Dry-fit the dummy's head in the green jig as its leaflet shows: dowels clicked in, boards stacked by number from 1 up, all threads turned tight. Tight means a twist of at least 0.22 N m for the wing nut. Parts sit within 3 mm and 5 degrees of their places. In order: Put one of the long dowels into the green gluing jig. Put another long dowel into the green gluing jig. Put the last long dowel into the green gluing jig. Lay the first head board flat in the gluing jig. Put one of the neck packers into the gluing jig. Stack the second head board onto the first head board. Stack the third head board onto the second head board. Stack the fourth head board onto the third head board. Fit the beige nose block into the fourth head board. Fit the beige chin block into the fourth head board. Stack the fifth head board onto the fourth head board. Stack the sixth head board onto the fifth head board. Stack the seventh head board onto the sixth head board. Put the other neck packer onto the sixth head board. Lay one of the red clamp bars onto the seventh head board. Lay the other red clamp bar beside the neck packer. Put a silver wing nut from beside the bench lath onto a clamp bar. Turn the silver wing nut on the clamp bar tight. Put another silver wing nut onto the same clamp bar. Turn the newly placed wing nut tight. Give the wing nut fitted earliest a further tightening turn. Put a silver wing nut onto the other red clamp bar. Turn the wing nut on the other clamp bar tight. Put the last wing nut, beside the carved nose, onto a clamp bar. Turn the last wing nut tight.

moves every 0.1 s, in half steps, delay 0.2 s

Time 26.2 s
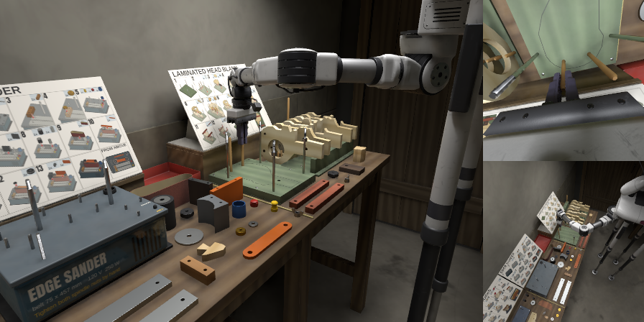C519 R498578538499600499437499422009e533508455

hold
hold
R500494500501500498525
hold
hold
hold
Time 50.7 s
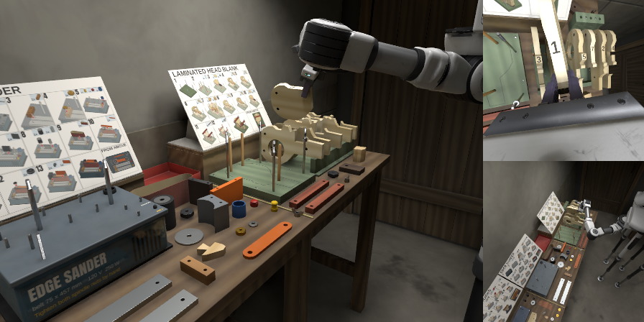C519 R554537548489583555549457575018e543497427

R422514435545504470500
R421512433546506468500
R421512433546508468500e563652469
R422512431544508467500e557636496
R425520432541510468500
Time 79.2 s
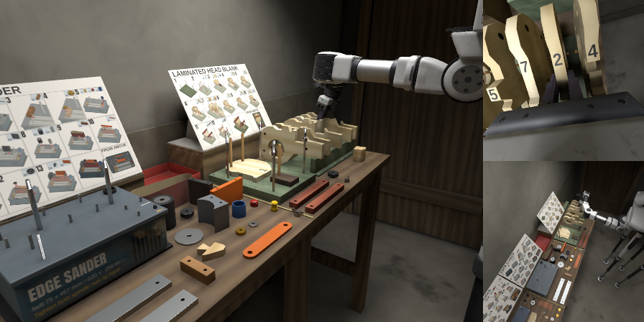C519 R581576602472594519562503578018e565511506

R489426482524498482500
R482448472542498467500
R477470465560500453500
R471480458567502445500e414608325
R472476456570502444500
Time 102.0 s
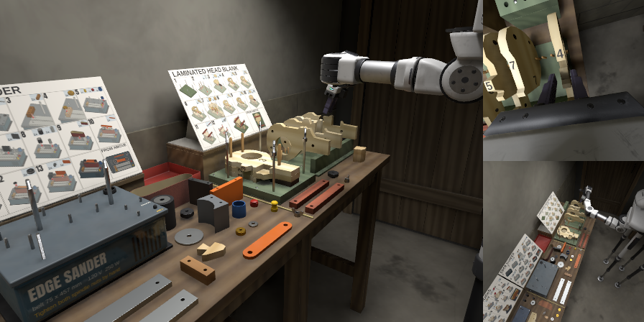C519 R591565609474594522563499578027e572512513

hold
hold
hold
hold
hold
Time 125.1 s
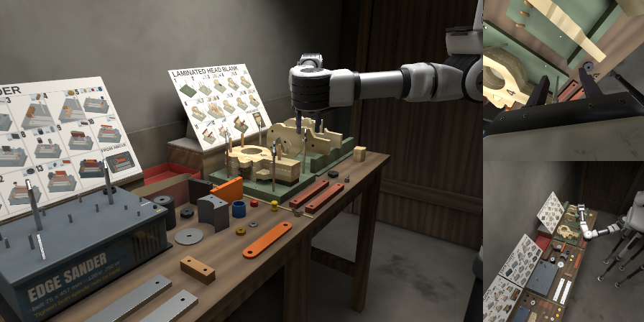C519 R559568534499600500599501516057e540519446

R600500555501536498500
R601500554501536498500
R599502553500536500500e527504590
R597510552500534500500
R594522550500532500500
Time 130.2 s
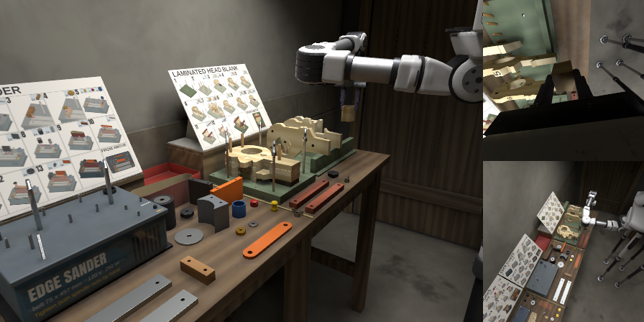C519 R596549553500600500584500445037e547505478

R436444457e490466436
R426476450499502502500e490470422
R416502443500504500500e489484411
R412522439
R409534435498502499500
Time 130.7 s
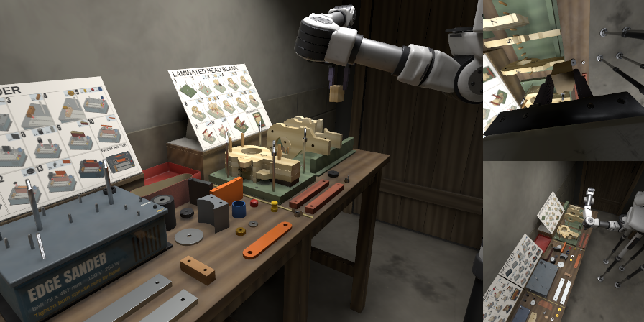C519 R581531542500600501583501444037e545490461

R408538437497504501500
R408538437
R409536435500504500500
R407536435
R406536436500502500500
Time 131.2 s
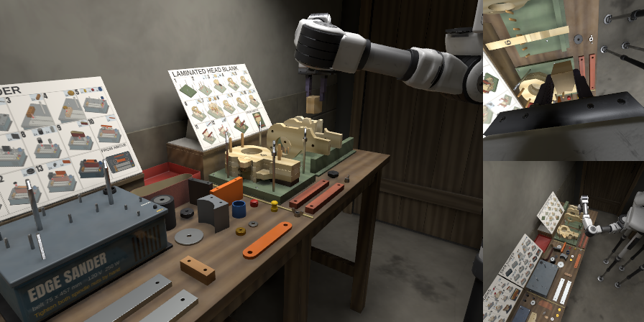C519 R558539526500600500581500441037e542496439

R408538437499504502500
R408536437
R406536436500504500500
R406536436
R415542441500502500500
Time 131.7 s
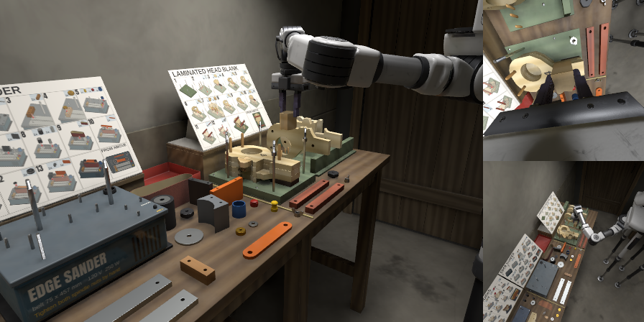C519 R534549510500600500579500438037e544503421

R442556460
R472570480
R491570496
R498556499
R502532501
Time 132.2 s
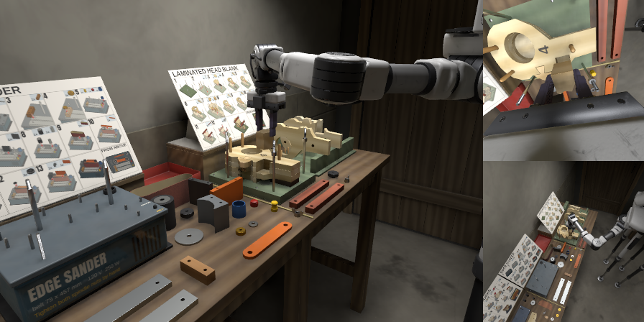C519 R517561498500600500578500437037e546511413

R502512501
hold
hold
hold
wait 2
R500506500
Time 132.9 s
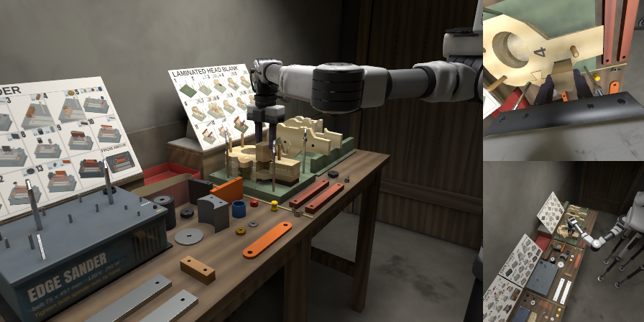C519 R517569498500600500578500437037e546514412

R501510498
R501512498
R498510499
Re501510498
hold
hold
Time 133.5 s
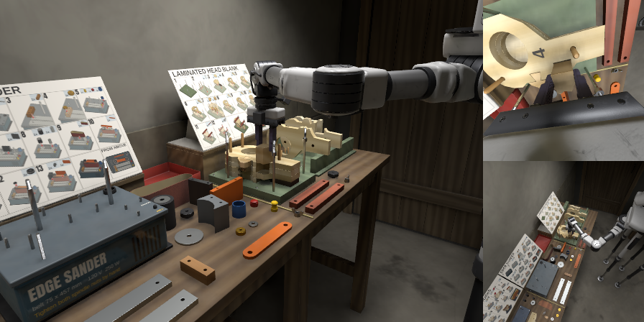C519 R517571498500600500578500437037e546516412

hold
R502512501
R502522501
R500524500
R498518499
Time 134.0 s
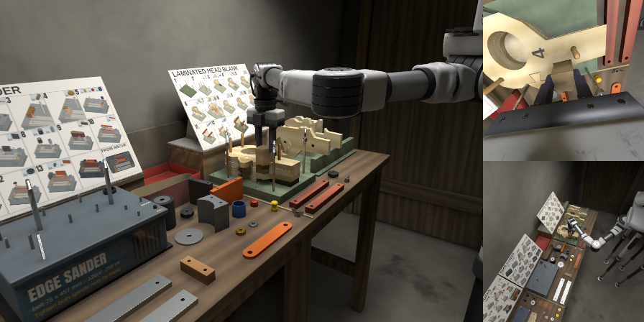C519 R517573498500600500578500437037e546517412

hold
R500504500
hold
hold
R500506500
R500514500
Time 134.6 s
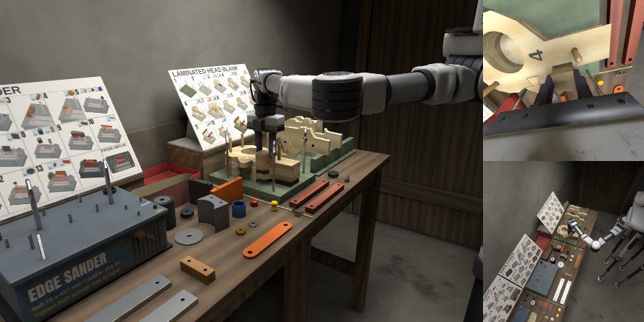C519 R516576498500600500578500437037e546519412

R500520500
R500516500500502500511
R500510500
hold
hold
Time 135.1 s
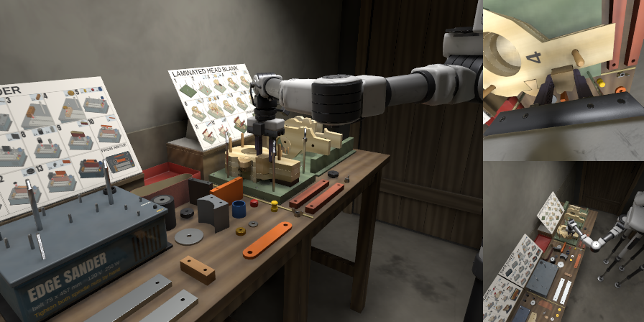C519 R516580498500600500577500437037e546520412

hold
hold
R500468500
R500434500500498500500
R505408504502496501500
R510408516502492501492
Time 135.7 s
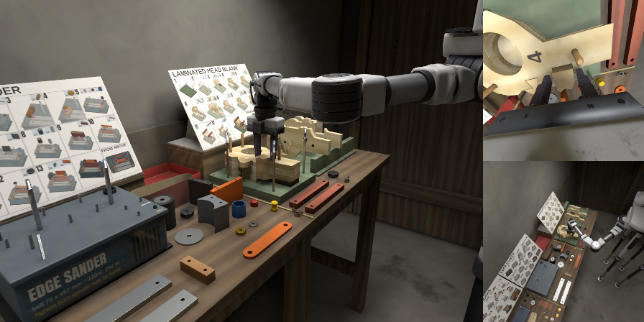C519 R516576498500600500577500437048e546519412

R526430543505476504500
R543460573506460505485
R556484592508450506500e482496558
R560490599510446507495
R561492601513444506500
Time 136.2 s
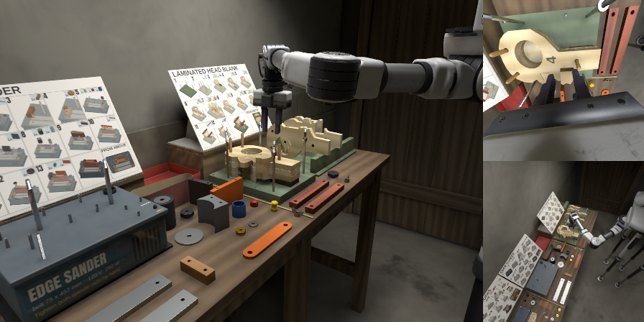C519 R523559508497600503589505454033e544510416

R561492601514444504500
R561492601514444504500
R562492599514444504500
R561492601516446503500
R561492601516446503500
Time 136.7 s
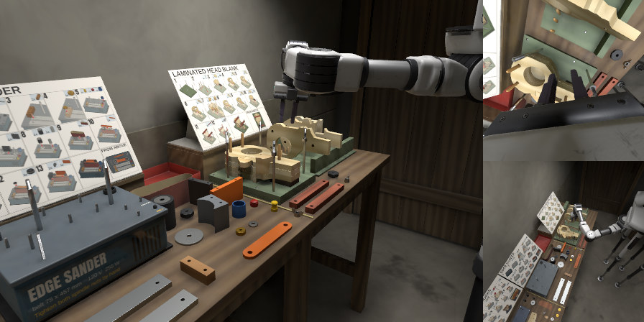C519 R539557534489599510599511502028e541508436

R558494602517446501500
R558496602519446502500
R555500605520446500500e520506600
R553502604520446500500e526508600
R547506602521448499500e530510596
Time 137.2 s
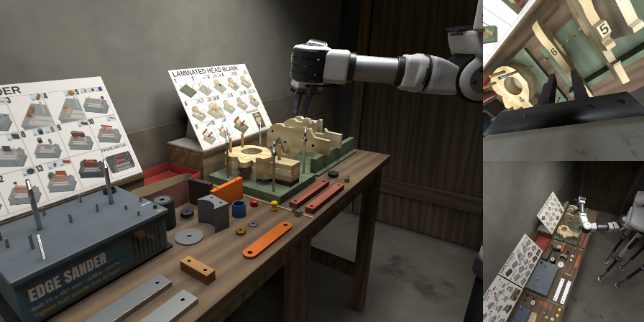C519 R554555560480596517587509549028e542506460

R543508593518454500500e533506586
R529522560513470500500e522514557
R513532528506486501500
R502526505
R500512500
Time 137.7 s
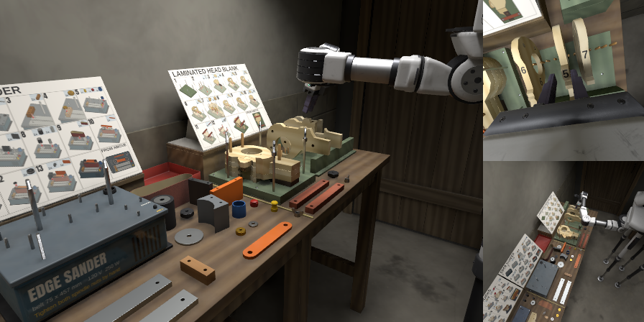C519 R564558581474594522563500577028e549508483

hold
hold
hold
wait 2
R497524501
R497550501
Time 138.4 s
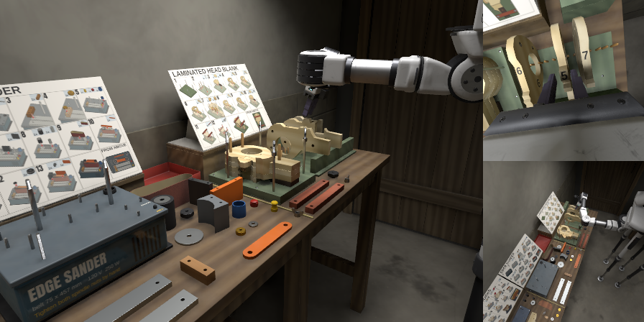C519 R564561581473594522563500578028e549510483

R497562501499498497500
R500552500
R502532501500500500500
hold
R500500500
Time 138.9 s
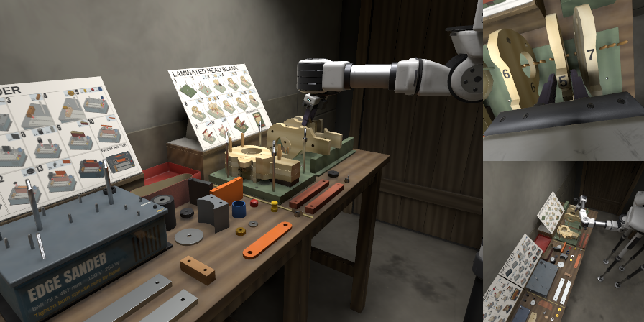C519 R564572581474594521562499578028e549515483

R500498500500500500472
hold
R500500500
hold
hold
hold
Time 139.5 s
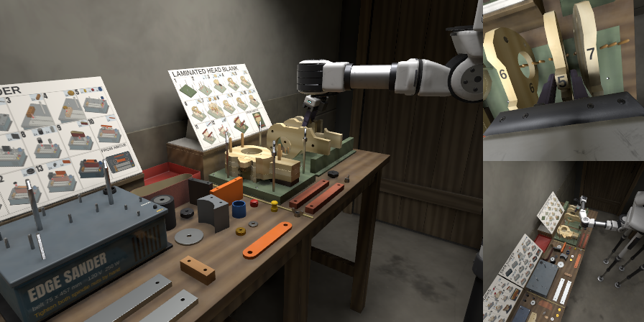C519 R564573581474594521563500578027e549515483

hold
hold
R500468500
R497434496503500499500
R490410484508500497500
R480414467517498492500
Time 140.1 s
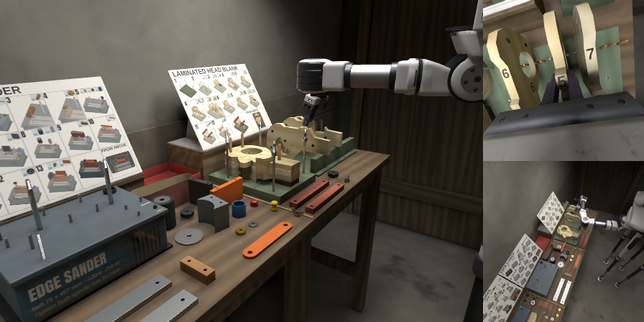C519 R564569582474594522563500578017e549515483

R465426446528496487500
R452440429537496482500
R442448422541496477500
R436450424542498476500e483568342
R434450425543498474500
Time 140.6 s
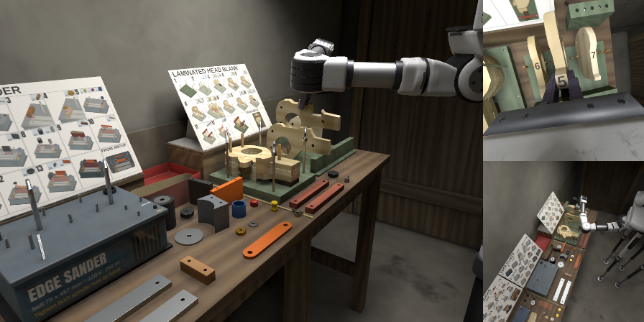C519 R556550569483589541560476577017e542511463

R434448425543498474500
R434446425541498473500
R434448425540500472500
R434450425540502472500
R434456425538502471500
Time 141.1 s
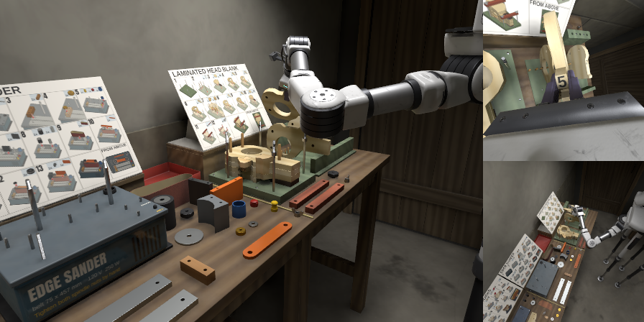C519 R539537550501570571548437561017e543530427

R435474426536502470500
R439498427535504472500
R442528431532506473500
R444548432531506472500
R447562433529506471500
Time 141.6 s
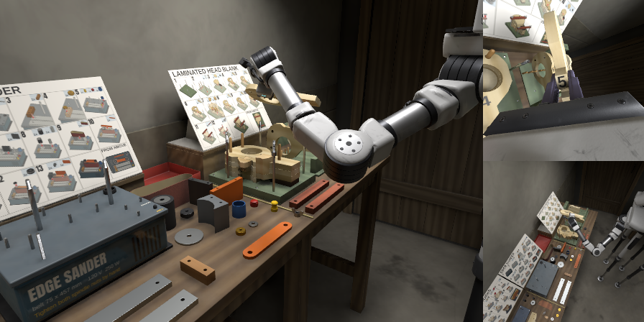C519 R523531531517542589531412535017e553550412

R448568432529508471500
R448570432528508473500
R449570434527508475500
R460566448523506480500
R472562465516504485500
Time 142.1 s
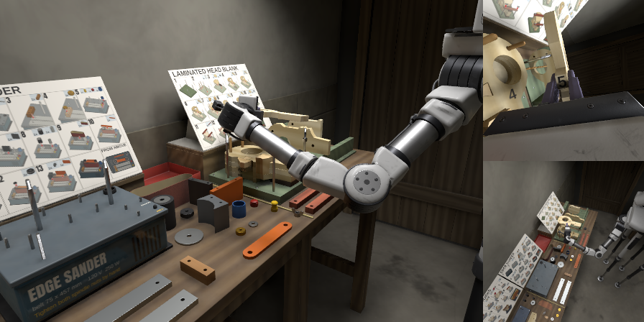C519 R509547513530512595509401510017e565568413

R486558482
R494550495
R500532500
R502512501501500498500
hold
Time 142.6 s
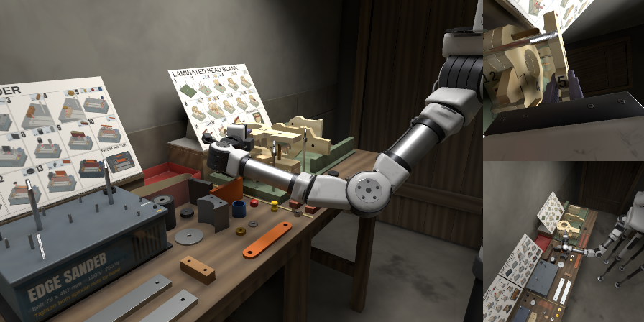C519 R504562506533500595501400500017e568574416

hold
hold
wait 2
R499508502
R499518502
R500526500
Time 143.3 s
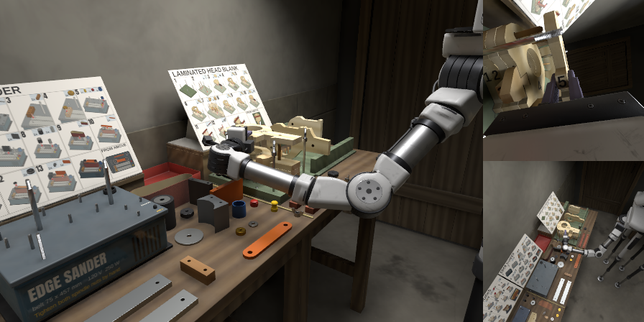C519 R504563506532500595500400500017e568574417

R500524500
R500524500
R499522502
hold
R500504500
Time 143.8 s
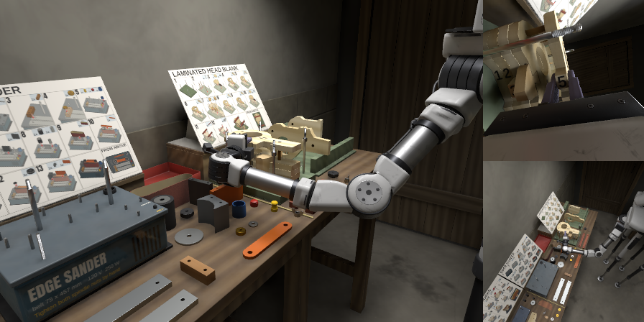C519 R504569506532500595500400500017e569575418

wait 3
R500498500500500500510
R500498500500500500506
hold
hold
R500502500495500502500
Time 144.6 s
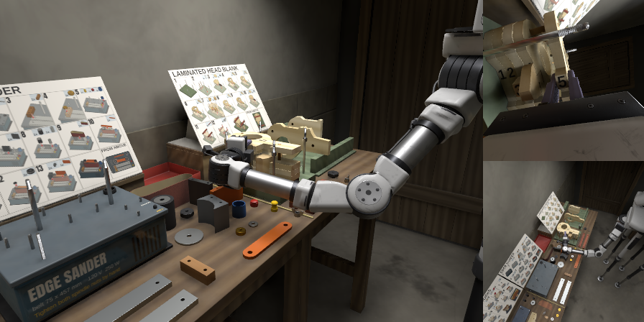C519 R504570507532500595500400500020e569576418

R501508503484500506500
R501516503473500510500
R501520503471500511500
R497516496469500510508
R496508489469500510500
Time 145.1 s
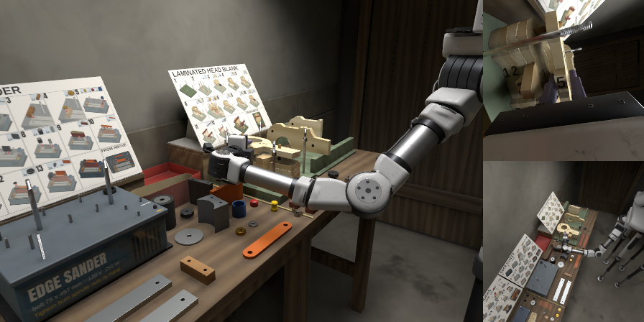C519 R504572507532511594504401510024e568574416

R494498484469500510513
R495496482469500510500
R494496484471500511507
R495498487471500511500
R495498487478500510500
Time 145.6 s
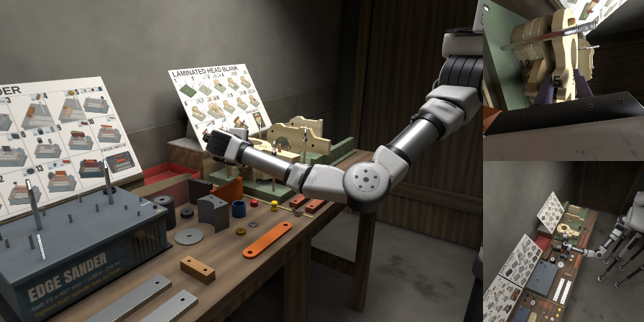C519 R503574505530538587512408536037e564566411

R496498485487500505500
R493494481
R493484481
R493470481
R495456482
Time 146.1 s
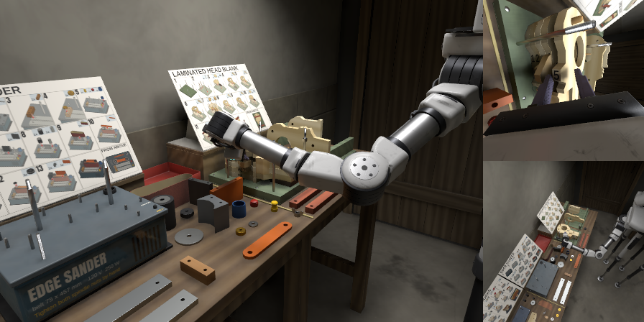C519 R502573501527553580518415550042e561560408

R495460487
R498478495
hold
hold
hold
